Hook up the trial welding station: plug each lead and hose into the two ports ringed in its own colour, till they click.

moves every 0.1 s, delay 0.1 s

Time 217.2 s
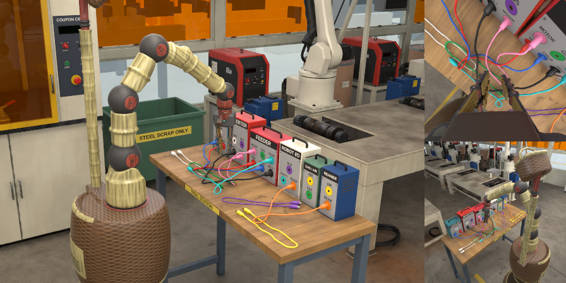C520 R512708795501599512598502479029e444583730

R461506514503480501500
R462505514503480501500
R462504514502480501500
R461505514502480502500
R462506514502480502500
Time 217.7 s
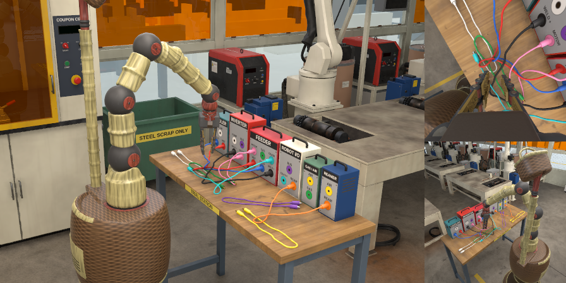C520 R493711803495599514599503515029e438582730

R466505512502482502500
R471503510502485502500
R479501507502489501500
R487500504501493501500
R494500501
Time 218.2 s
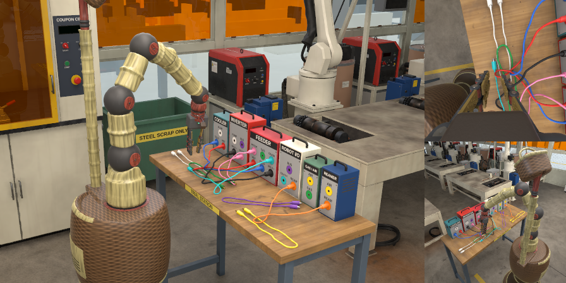C520 R478714809489598515591504541029e435582732

hold
R499499499
hold
hold
hold
R491511511497498498484
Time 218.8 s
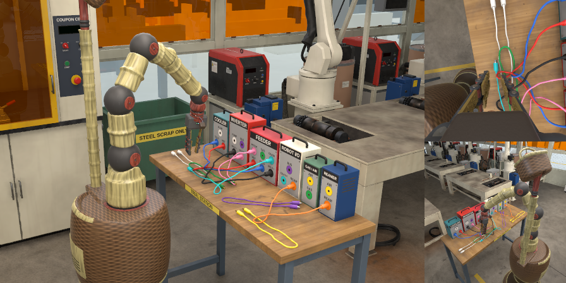C520 R477714810488598515591505542029e435582733

R482525524494497496500
R476534532492497495500
R478532531493497495500
R483529521495498496500
R490526510
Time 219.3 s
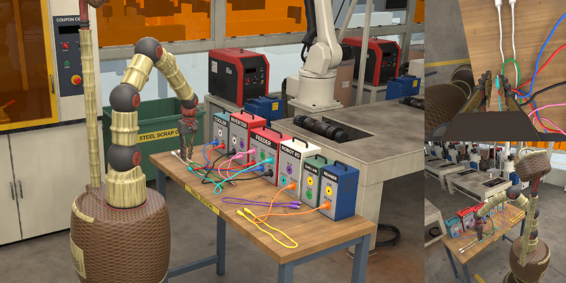C520 R468728823495600502589504546014e437588748

R496523502500500499500
R500520500501500500513
R504512501
R507504502
hold
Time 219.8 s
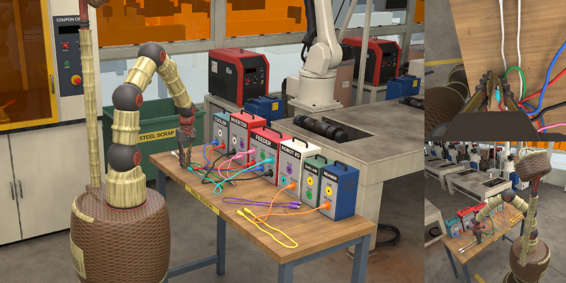C520 R468739825496600501589503546016e439594757

R502498499
R503498493
R506498487
R508498483
R508499483
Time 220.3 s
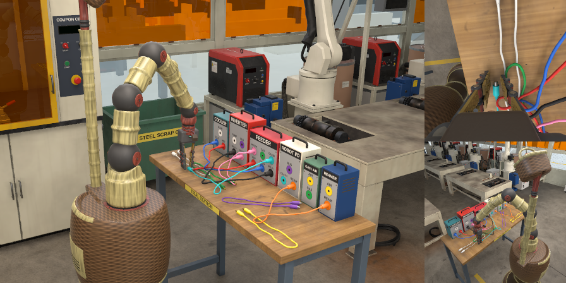C520 R470738822496600502589503546026e440593756

R508499484
R508499484
R507499483
R507498484
R504498489
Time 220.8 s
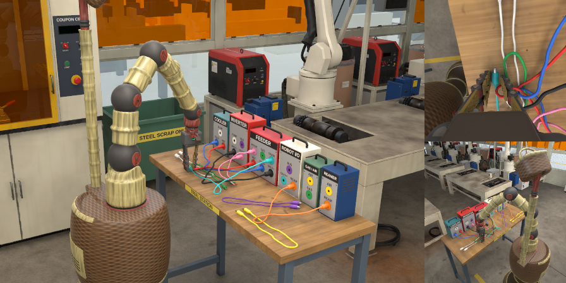C520 R474739814496600502589503546026e441592752

R502499495
hold
hold
hold
R500499499503499502500
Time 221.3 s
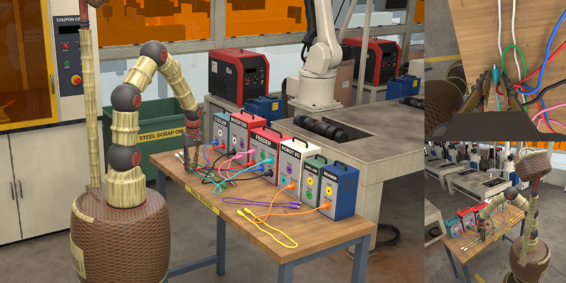C520 R475739813496600502589503546026e441592750

R501501498507499504500
R502502497509499506500
R501502497509499506500
R500503498
R499503498502500502474
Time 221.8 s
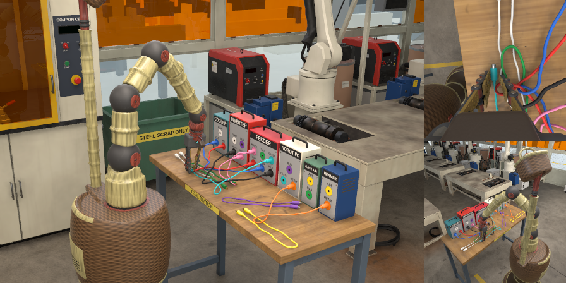C520 R476739812489598513588503548025e443591747

hold
R498502498
hold
hold
hold
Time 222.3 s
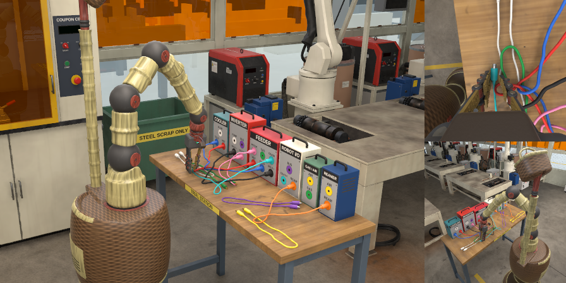C520 R476739813489598514588503547021e444591746

hold
hold
hold
hold
hold
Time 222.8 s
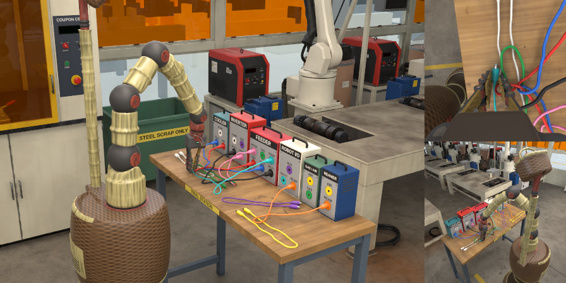C520 R476739812489598514588503547017e444591746

hold
R498501498
R498491497
R499479495
R501469496
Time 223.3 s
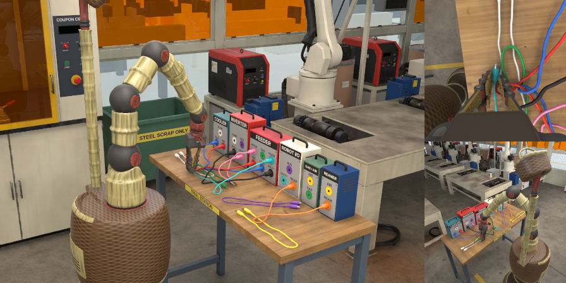C520 R476737812488598514588504548017e443591746

R502468495
R502479497
hold
hold
hold
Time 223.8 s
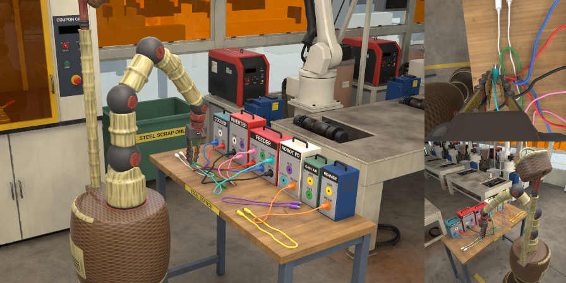C520 R477727811488598514588504548016e440587740

hold
R502492495500502500500
R507486492500505500500
R513477488500508500500
R517471485500511499500
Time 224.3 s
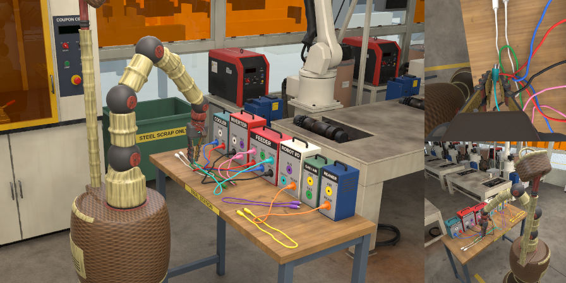C520 R479724809488598514590505544016e439586738

R522462481500514499500
R525458478500516499500
R528454476500518500500
R528455476499518500500
R529458476499518499500
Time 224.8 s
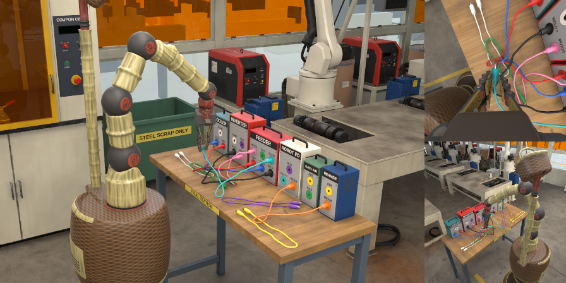C520 R491704800493598518598504518016e434580726

R530463475499518499500
R532472473499519499500
R535482472499519499500
R537495470499519499500
R539505469499519499500
